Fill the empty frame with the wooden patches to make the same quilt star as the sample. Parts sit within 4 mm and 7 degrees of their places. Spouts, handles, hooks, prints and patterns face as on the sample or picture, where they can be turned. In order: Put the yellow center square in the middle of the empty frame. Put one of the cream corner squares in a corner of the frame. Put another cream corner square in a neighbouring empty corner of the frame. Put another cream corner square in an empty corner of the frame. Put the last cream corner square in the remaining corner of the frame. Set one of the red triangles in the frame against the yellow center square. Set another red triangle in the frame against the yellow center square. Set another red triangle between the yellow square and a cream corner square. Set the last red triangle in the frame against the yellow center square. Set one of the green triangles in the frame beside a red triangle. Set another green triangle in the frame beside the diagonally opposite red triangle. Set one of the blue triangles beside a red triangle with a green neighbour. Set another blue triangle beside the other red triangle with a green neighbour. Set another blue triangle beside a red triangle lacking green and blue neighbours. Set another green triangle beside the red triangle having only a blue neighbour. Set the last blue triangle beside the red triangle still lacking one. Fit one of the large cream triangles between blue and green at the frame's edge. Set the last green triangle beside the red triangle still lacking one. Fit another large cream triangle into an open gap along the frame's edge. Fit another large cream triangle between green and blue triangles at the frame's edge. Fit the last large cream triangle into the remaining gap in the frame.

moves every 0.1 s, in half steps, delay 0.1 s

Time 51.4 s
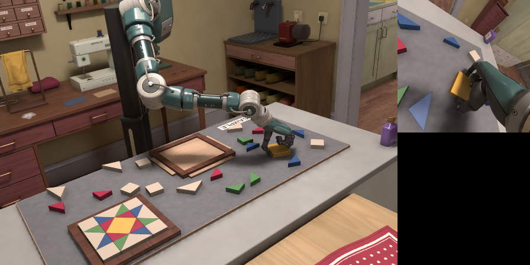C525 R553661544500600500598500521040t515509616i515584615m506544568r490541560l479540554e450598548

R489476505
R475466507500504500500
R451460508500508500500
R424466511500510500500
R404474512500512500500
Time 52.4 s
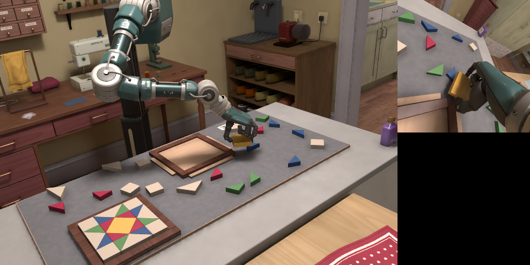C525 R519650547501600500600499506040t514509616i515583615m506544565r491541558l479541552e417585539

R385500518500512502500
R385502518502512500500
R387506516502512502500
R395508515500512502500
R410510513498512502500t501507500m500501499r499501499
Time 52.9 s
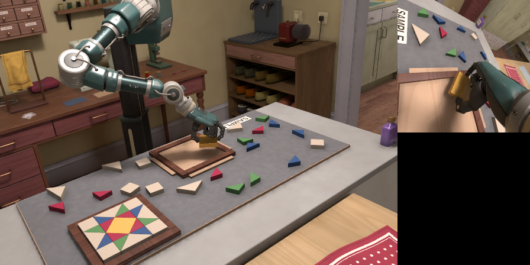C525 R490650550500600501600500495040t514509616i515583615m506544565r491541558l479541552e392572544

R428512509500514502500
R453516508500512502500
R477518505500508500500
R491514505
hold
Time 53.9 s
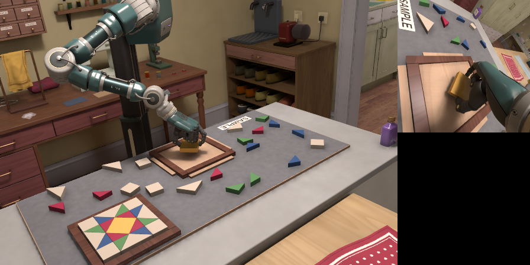C525 R476654552500600500599500485040t515509616i515583615m506545564r490542557l479541552e377572557

R503512504
R502518502
R502520500
R500516502
R500512502
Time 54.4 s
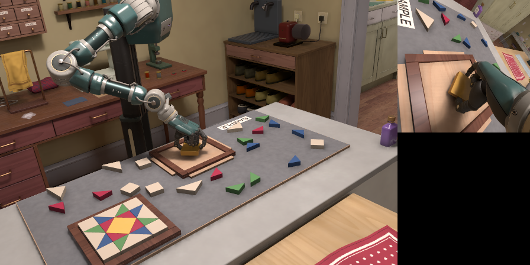C525 R477658552500600500599500484040t515509616i515583615m506545564r490542557l479541552e377575558

R502508502
hold
R502500502
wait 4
R504500502
hold
hold
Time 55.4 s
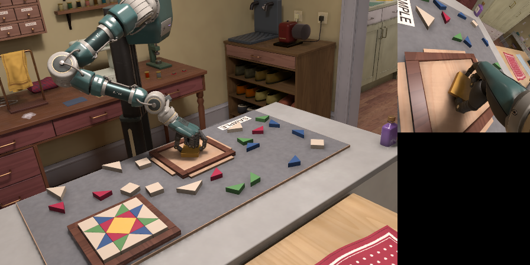C525 R477659552500600500599500484040t515509616i515583615m506545564r490542557l479541552e378576558

R502500502
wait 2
R500500502
Rt501505500i500496499
Rt500502500i500498500
Rt500500501i500500501
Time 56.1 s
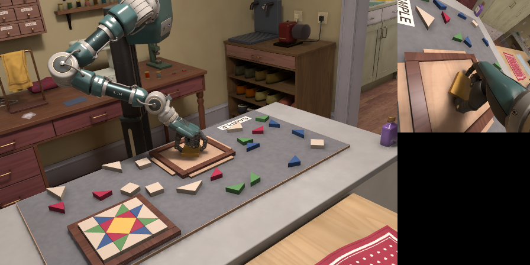C525 R477659552500600500599500484040t515509616i515583615m506545564r490542557l479541552e378577558

Rt499499503i500501503
Rt500499504i500502504
Rt500498504i500502504
R500500502
Rt500499501i500501503m500499504r500499502l500499502
R500498502t499500500i500501502m500499505r500498503l500498503
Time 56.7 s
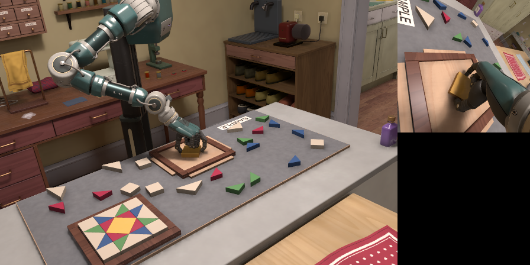C525 R477659552500600500599500484045t515506621i515587620m506545564r490542557l479541552e378577558

R500494502
R502486502t500500499m500500503r500500502l500500502
R502474502m500500503r500500502l501500502
R500466502t501501498i500497496m500500505r500500505l501500504
R493466493500502500500t501505492i500495493e485482504
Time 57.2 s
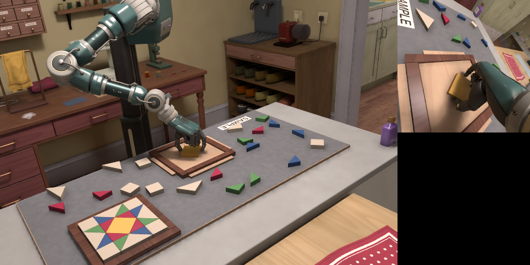C525 R477656552500600500599500484044t514507620i515588622m506543570r490541561l478539556e377575558

R482474482500506500500t500505492i500496493e479492522
R466484463500510500500t500505492i500496492l500500501e471494535
R452490448500514500500t500502499i500499500e468494542
R438496434500516500500t500504500i500496499m500500498r500500499l500500499e468496546
R431498427498516500500t500501500i500499500m501500500r500500501l501500500e471502551
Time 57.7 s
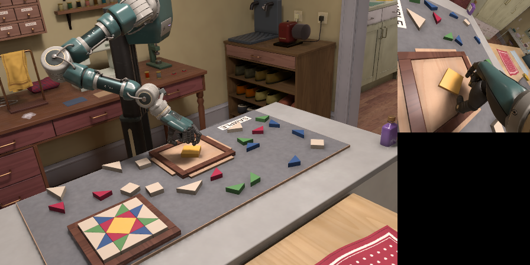C525 R470651544500600500598500478035t515513611i515581612m506543574r490540566l479539559e371573564

R427500422498516502500t500503499i501496498m500500499r500500499l500500499e479514552
R429502422500516502500t500503499i500497499m500500497r500500497l500500497e488526551
R429506422500516500500i500497499r500500497l501500497e500542548
R429508422498516500500i500499499m500500497r500500497l501501497e510554548
R429510422498516500500m500500497r500500497l501501498e521562541
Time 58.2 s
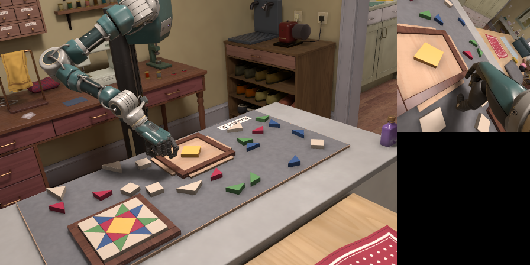C525 R452651524500600500593500464028t515517611i515577612m506544571r490540563l479539557e366577578

R431510425500516502500t501497498i500503498m500500504r500500504l500500503e532566530
R434514429500514502500t500498500i500502500m500500504r500500504e534556514
R441518438500514502500t500501499i500499499m500500501r500501501l500500501e525532495
R454520450500516502500t500499498i500501499m500500502r500500501l500500502
R466520463498516502500l500500501
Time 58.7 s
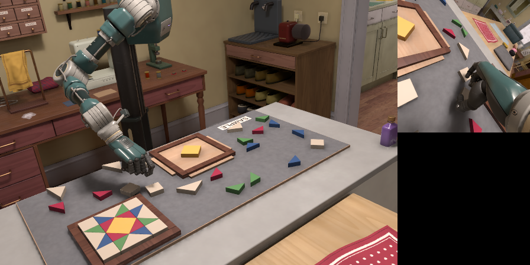C525 R434654505500600501588500452030t515516610i516578611m506543573r490540565l479539558e372591584

R482518480498512500500
R495516493500508500500i500501500r500500501
R502510500t500499500
R502504500
R502500500498500502500
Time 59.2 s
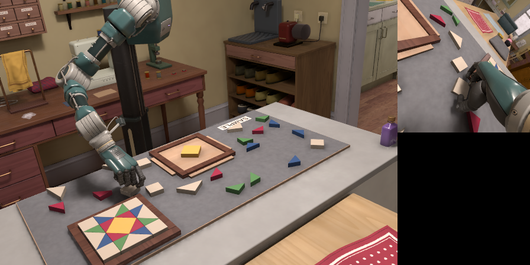C525 R430659500501600501583500444032t516515608i516579610m506543574r490540566l479539559e374592583

hold
hold
R501506504
R501512504
R502514502
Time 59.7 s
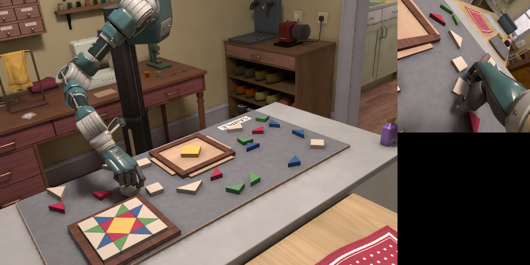C525 R430659499500600500583500444032t516514608i516579610m506543574r490540566l479539559e374593584

R502512502
hold
R502502502
hold
Rt501505498i501496498
hold
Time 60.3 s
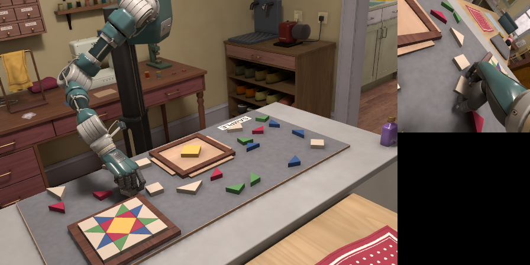C525 R429662500500600500583500444032t516514608i516579610m506543574r490540566l479539559e375594584

Ri501496498
Rt500505500i500495500
Rt500504500i500495500
Rt500501500i499500500
Ri500498499m500500499r500500499l500500499
Rt500502499i501497499m500500497r500500497l500500497
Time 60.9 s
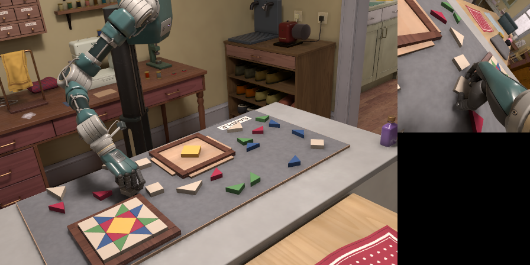C525 R429662500500600500583500444025t516519607i516574608m506543574r490540566l479539559e375594584

Rt500503499i501496499
Rm500500497r500500497
Rm500500497r500500497l501501498
Rm500500497l501501498
Rm500500497r500501498l501501498
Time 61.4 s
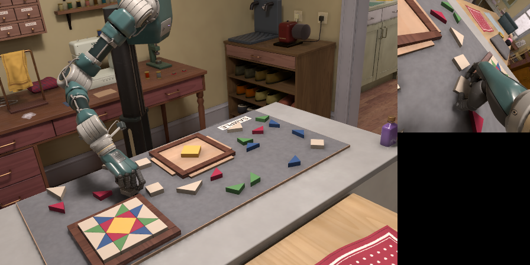C525 R429662499500600500583500444025t516519607i517574608m506543570r490540562l479540556e375594584

R504496502
R504488502m500501498r500501498l500500499
R507476505500502500500
R519464512500506500500
R539460525500510500500
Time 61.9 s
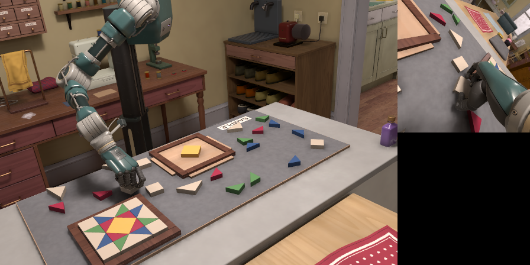C525 R430659500500600500582500443025t516519607i517574608m506544567r490541559l479540554e374593584

R562462538500514500500
R580470550500516500500
R593478558500516500500
R597486563500516500500
R599492563500516500500e555560529
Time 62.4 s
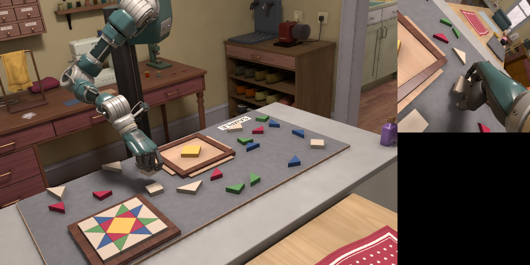C525 R448651512500600500574500433025t516519607i517574608m506544567r490541559l479540554e375596589

R595500560502516500500
R590504556502516500500
R575508546500516500500e556544523
R560512538500518500500e541528513
R541516527500514500500e522514503
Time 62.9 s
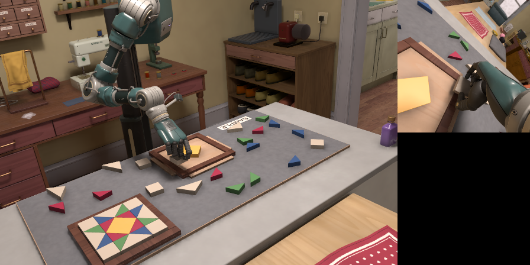C525 R469652526500600500564500423025t516519607i517574608m506544567r490541559l479540554e390610597

R522516515500510500500e507504495
R507512507500506500500e499500494
hold
hold
hold
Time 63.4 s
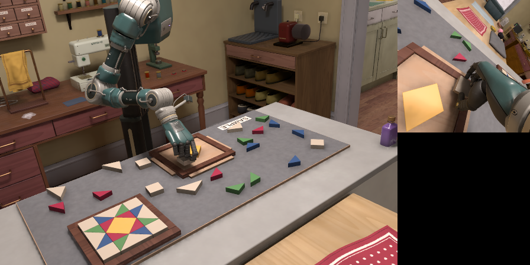C525 R473654528500600500558500419025t516519607i517574608m506544567r490541559l479540554e392612598

R500502502
R500504502
R500508502
R500510502
R500514502
R500514502
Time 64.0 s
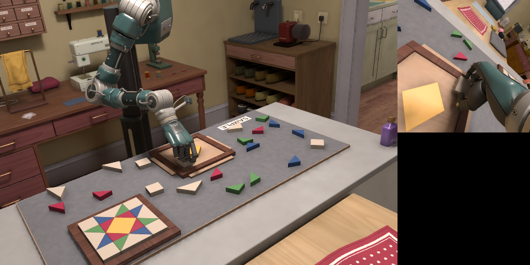C525 R473656528500600500558500419025t516519607i517574608m506544567r490541559l479540554e392612598

R500514500e497496494
R500514500e492492487
R500512498e494494487
hold
hold
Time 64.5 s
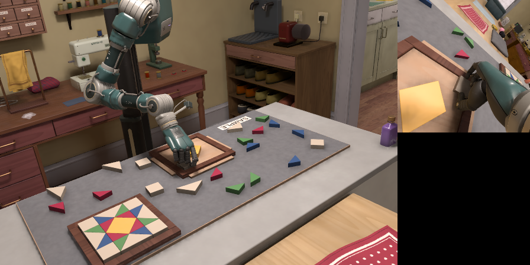C525 R473660528500600500558500419025t516519607i517574608m506544567r490541559l479540554e392611597

hold
Rt500502500i500498500
Rt500499500i500499500
Rt499499500i500501500
Rt499498500i500502500
Rt500498500i500503500
Ri500503500m500500501r500500501l500500501
Rm500499504r500500503l500500502
Ri499501500m500499505r500500504l500500503
R500496502m500500505l500500503
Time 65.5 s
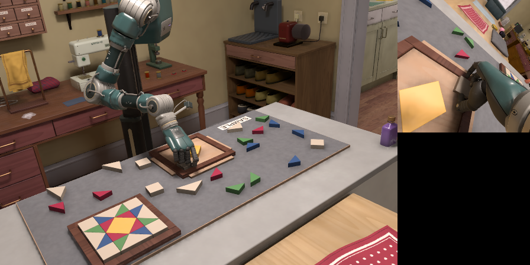C525 R473660528500600500558500419029t516517607i517577608m506544568r491541560l478540555e392611597

R500488502m500500504
R495480493t499498502i499502502r499500502l500500502
R483476478498502500500
R467478458498504500500r500500502
R453482442500506500500t500499500l500499501
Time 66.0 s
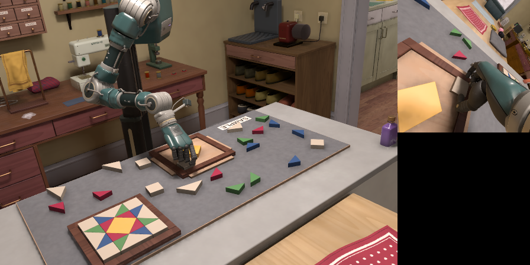C525 R472657526500600500558500418031t516515608i516579609m506543574r490541564l478540558e390610595

R444488430500506500500r500499501
R439494424500506500500r500499501l501499501
R439500426500508500500
R444504430500508500500
R453510442500508502500
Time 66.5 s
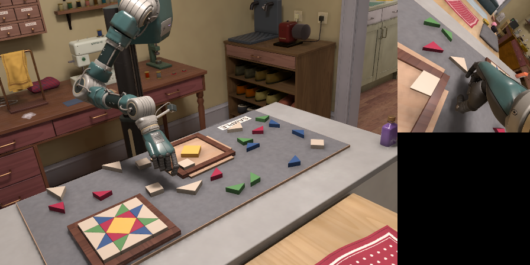C525 R458654508500600500553500415032t516514608i515579610m506543574r490540566l479539560e385604586

R463514455498506502500
R475516471498506500500
R488516486
R497512496
hold
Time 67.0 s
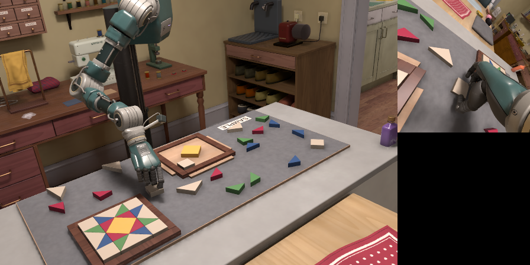C525 R449658497500600500549500413032t516514608i515579610m506543574r490540566l479539560e385602582

R502502502
hold
hold
R501506504
R501514504
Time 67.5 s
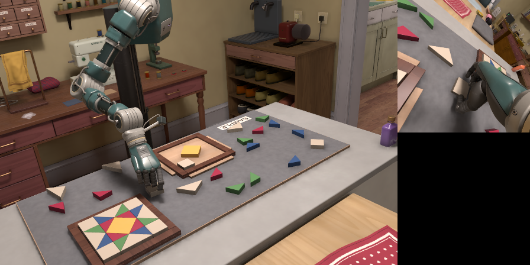C525 R449659497500600500549500413032t516514608i515579610m506543574r490540566l479539560e385603582

R500516502
R500512500
R502506502
R502502502
hold
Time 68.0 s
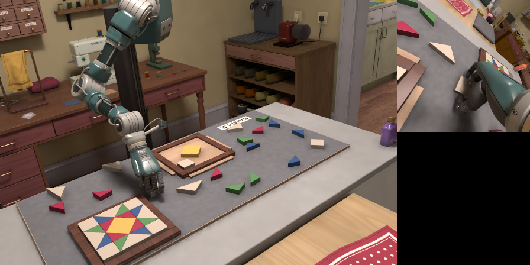C525 R449662497500600500549500413032t516514608i515579610m506543574r490540566l479539560e386603583

Rt501503498i501498498
Rt501505498i501496498
Ri501496498
Rt500505499i500496499
Rt500504500i500495500
Ri500495500
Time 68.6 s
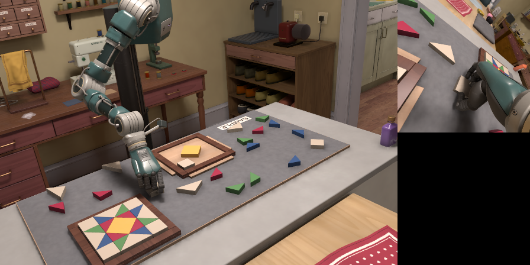C525 R449662497500600500549500413025t516520606i516575607m506543574r490540566l479539560e386603583

Rt500500499i500499500
Rt500502499i500498499m500500497r500500497l500500498
hold
Rt500503499i500497499m500500497r500500497l501500497
Rm500500497r500500497l501500497
Rm500500497r500500497
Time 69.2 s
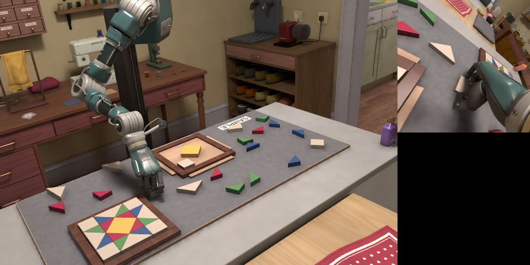C525 R449662497500600500549500413025t516519606i516574608m506544571r490540563l479539557e386603583

Rm500500497l500501498
Rm500500497r500501498
R502492502
R503484504l500501499
R511472511
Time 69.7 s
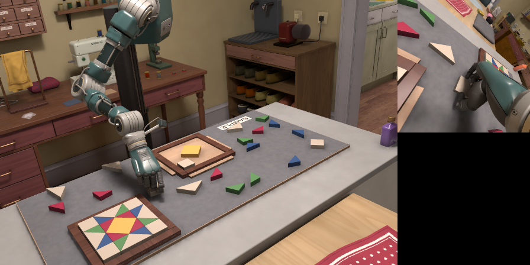C525 R449662497500600500549500413025t516519606i516574608m506544567r490541560l479540555e386603583

R523464523
R541464540500498500500
R557468556500496500500
R570476567500494500500
R577482574
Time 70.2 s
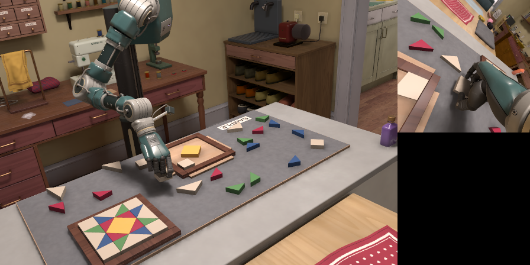C525 R458653506500600500550500413025t516520606i516574608m506544566r490541559l479541554e386605585

R579488577500496500500
R579492577502496500500
R579494577502496500500
R579496577500496500500
R579500579500494500500
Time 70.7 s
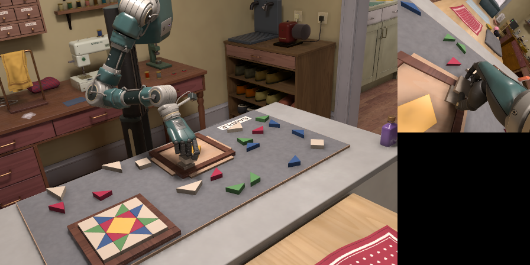C525 R478651525500600500553500415025t516520606i516574608m506544566r490541559l479541554e395612592

R579502577e545524514
R574504572500496500500e531514492
R564506565500496500500e526510487
R552510553502494500500
R539512541
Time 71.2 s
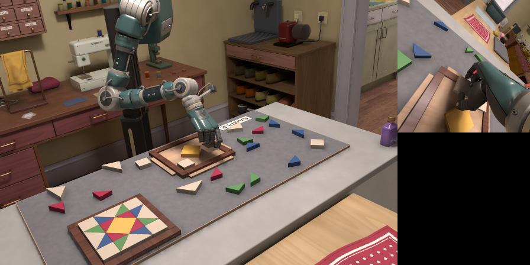C525 R496652544500600500556500417025t516520606i516574608m506544566r490541559l479541554e404618594

R525514525500496500500
R510514513
R503508506
hold
hold
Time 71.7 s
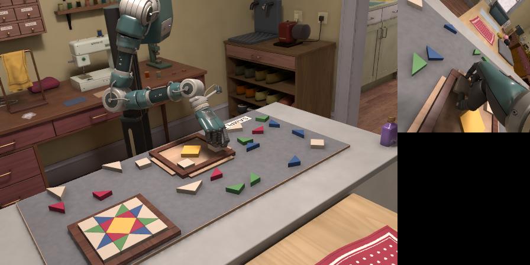C525 R500655548500600500558500419025t516520606i516574608m506544566r490541559l479541554e408619596

hold
R498504500
R498510500
R498514502
R500514502
R502516502e493496491
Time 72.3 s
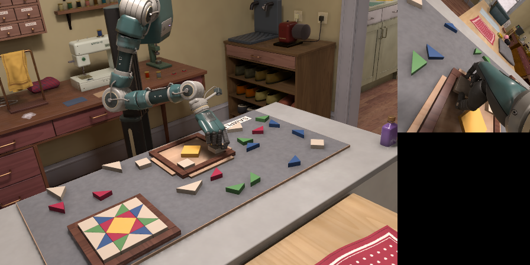C525 R500657548500600500558500419025t516520606i516574608m506544566r490541559l479541554e408619596

R502518502e492494485
R502512502500498500500
R502506502
hold
hold
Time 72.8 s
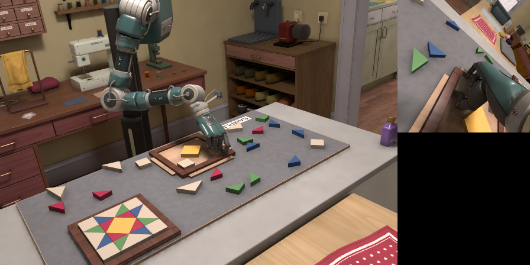C525 R501660548500600500559500419025t516519606i516574608m506544566r490541559l479541554e407619594

Rt500501500i500498500
Rt500499500i500499500
Rt499499500i500501500
Rt499498500i500502500
Rt500498500i500503500
Rm500500502r500500501l500500501
Rm500500505r500499504l500498503
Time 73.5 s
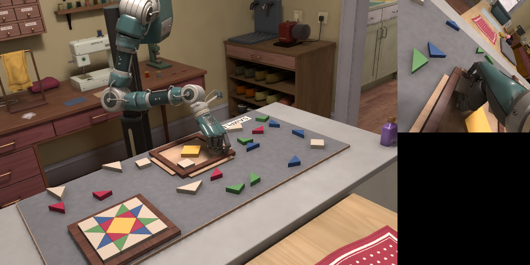C525 R501660548500600500559500419028t516517607i516576608m506544566r490541559l479541554e407619594

Ri500501500m500500506
R500494502m500500505r500500504l500499504
R500488502m500500503r500500502l500500502
R512482502500498500500t499497502i499502502m500500502r500500502l501500502
R536482503500494500500
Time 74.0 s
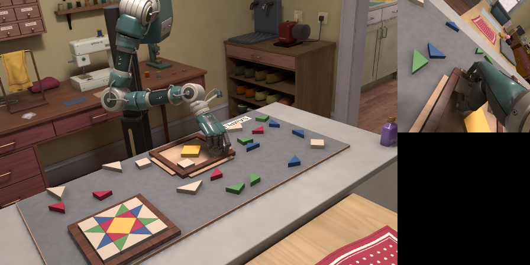C525 R501659548500600500559500419029t516517607i516578608m506543573r491540564l478539558e407619594

R564482502500488500500
R584486503500482500500r500500501
R598488502500480500500
R606492503500478500500
R610492504500478500500
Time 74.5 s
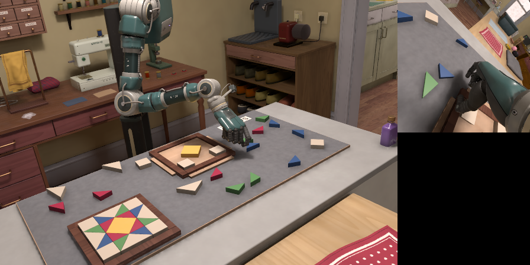C525 R520655548500600500569501428033t515514609i515579609m506543574r491540566l479539559e421621587

R610494504500478498500
R608496504498480498500
R608498504498480498500
R608498504500480498500
R610498504500478498500
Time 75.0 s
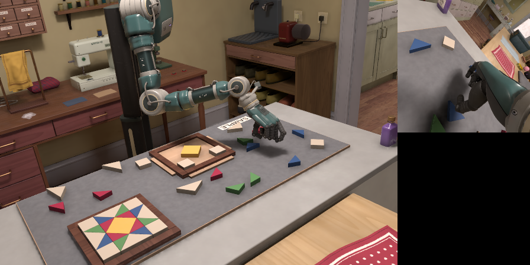C525 R549654549499600500581500442033t515514609i515579609m506543574r491540566l479539559e446620580

R608500504500478498500
R608502504500478498500
R604504503500480498500
R596506504498480498500
R582508506498478498500
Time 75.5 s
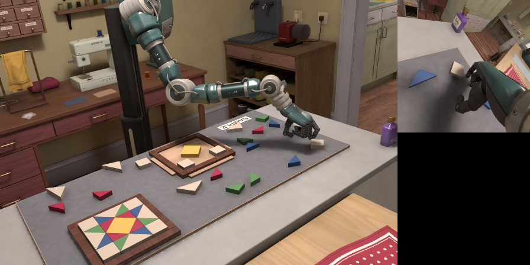C525 R577655549499600500591501458033t515514609i515579609m506543574r491540566l479539559e471611577

R566510504500478498500
R544512504500482498500
R522514503500488500500
R507510505500492500500
hold
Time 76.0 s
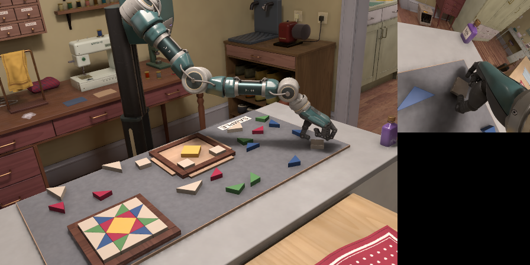C525 R590659550499600500596501473033t515514609i515579609m506543574r491540566l479539559e486601576

R498500504
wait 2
R498498502
hold
R496496501
hold
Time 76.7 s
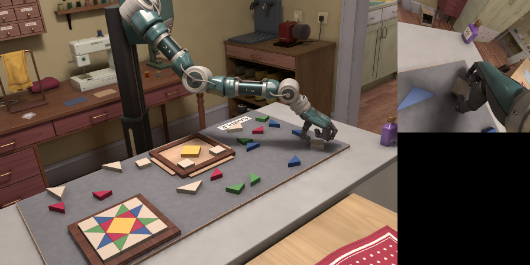C525 R590659550500600500597500474033t515514609i515579609m506543574r491540566l479539559e487600576

hold
R498498504
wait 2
R498504504
R498512504
R498514502
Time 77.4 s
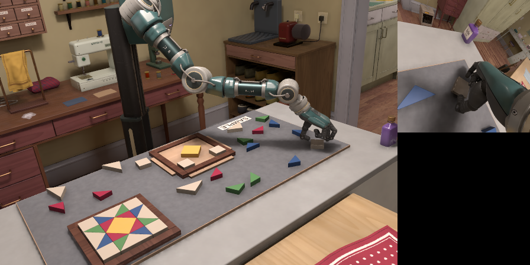C525 R590660550500600500596500474033t515514609i515579609m506543574r491540566l479539559e487601576

R500510502
hold
hold
hold
Rt501505498i501495498
hold
